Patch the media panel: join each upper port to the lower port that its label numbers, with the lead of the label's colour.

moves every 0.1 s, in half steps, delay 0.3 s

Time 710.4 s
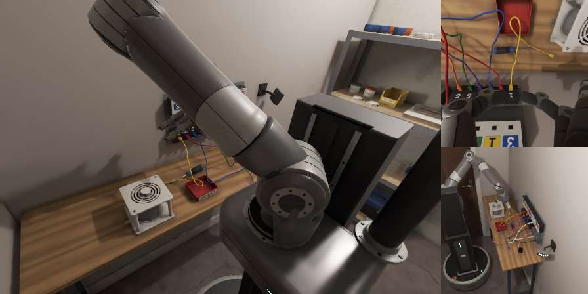C533 R477609456472592529419493442022t500476658i530625657m500522660r470625657e464502352

R509482486
hold
hold
hold
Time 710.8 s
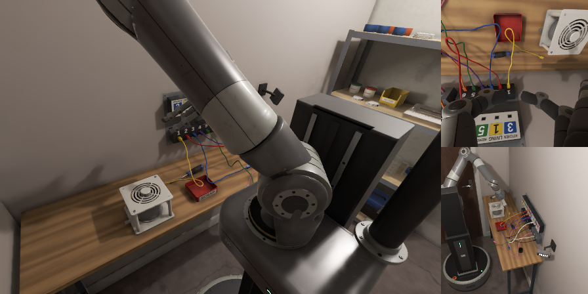C533 R482598447468591525419488443022t500476658i530625657m500522660r470625657e471493347

B499500500
B492500499
B478500497
B463500495
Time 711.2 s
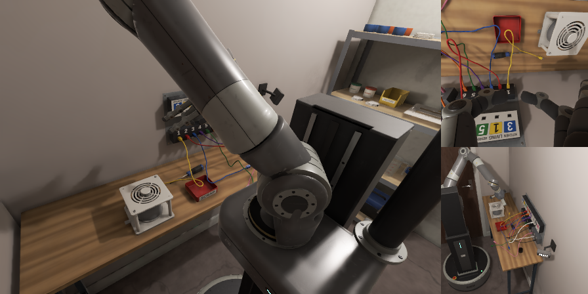C533 R482598447468592525419487443022t500476658i530625657m500522660r470625657e471493346

B451500493
B445500492
B445501491
B450501492
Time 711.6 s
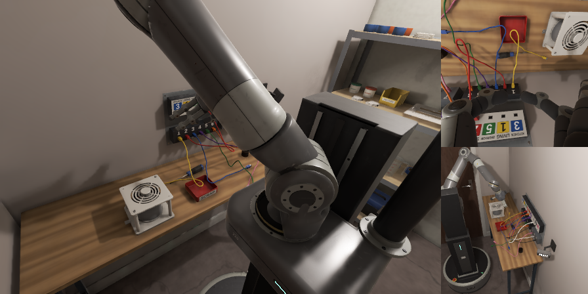C533 R489598452469592525419488443022t500476658i530625657m500522660r470625657e478493352

B459500496
B471500498
B486500498
hold
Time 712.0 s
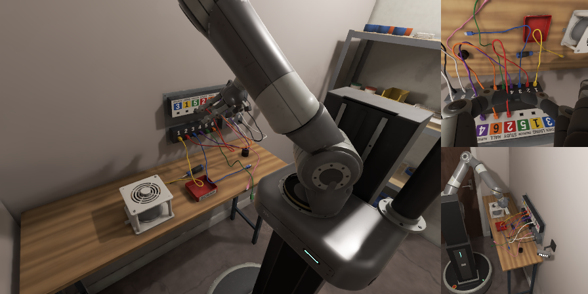C533 R512598469469592526417487445022t500476658i530625657m500522660r470625657e498493369

hold
hold
hold
hold
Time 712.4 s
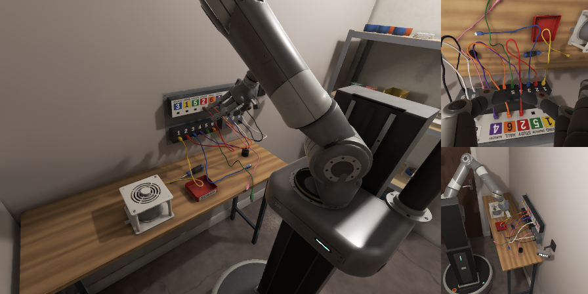C533 R519598474469592526417487446022t500476658i530625657m500522660r470625657e504493374

hold
R515512482497500503500
R535526464495500507500
R554540447492500510500
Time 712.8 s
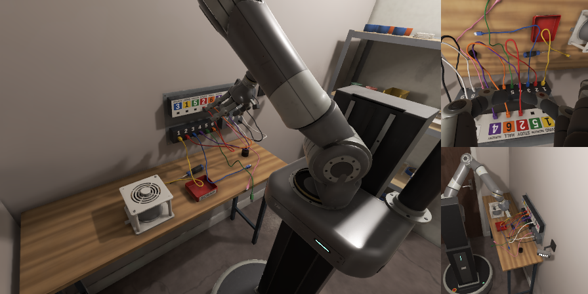C533 R519598474469592526417487446022t500476658i530625657m500522660r470625657e504493373

R563548434491500514500
R566552431490500516500e529494549
R567554435489502513500e527504561
R562562442490502511500e526514574
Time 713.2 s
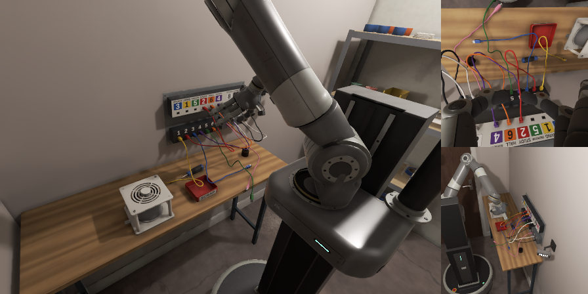C533 R525603466465591523418482446022t500476658i530625657m500522660r470625657e507491376

R558566453490500509500
R554570464491500507500
R548572475493500506500
R544572480496502505500
